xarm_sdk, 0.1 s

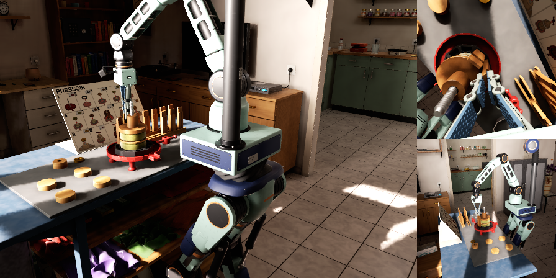R 481 80 992, 0 0 -100, 95 -31 0, 7. Base. Camera -650 911 1363, 61 -72 -33, -76 -65 1
arm.set_servo_cartesian([480.7, 80.2, 992.4, -179.9, -0.1, 72.0])
arm.set_gripper_position(40)
base.move(0.0, 0.0, 0.0)

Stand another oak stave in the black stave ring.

arm.set_servo_cartesian([480.2, 81.1, 981.4, -179.9, 0.1, 72.0])
arm.set_gripper_position(0)
base.move(-0.1, 0.1, 0.0)
